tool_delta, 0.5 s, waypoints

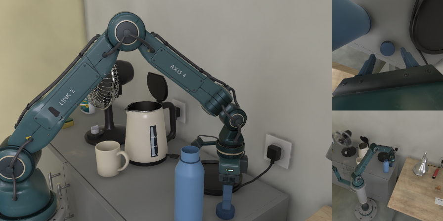R 157 477 687, 0 100 0, 17 0 99, 70. Camera 536, 0 33 94, 100 0 0

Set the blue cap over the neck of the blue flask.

R499498541
